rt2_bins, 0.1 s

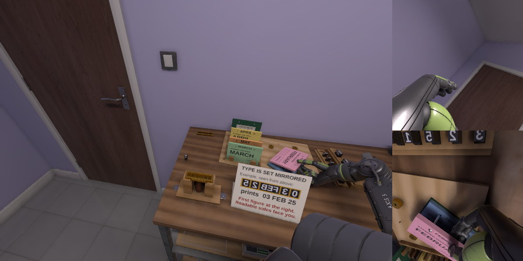R 239 -676 58, 98 11 -14, -13 -4 -99, 4, tips 15 36 124, 24 55 125, 6 55 124, -10 43 55, -22 42 51. L 340 377 493, 75 -65 12, -57 -73 -38, 96, tips 15 12 123, 21 -106 124, 4 -106 125, -13 -107 122, -28 -104 102. Base. Head -33 36. Camera 92 -49 574, 68 -44 -59, -54 -84 0

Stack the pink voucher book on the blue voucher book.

0 128 128 127 127 134 128 233 128 127 128 128 129 128 129 129 128 128 128 128 128 128 128 128 128 128 128 128 128 0 128 128 128 128 128 128 128 128 128 128 128 128 128 128 128 128 128 128 128 128
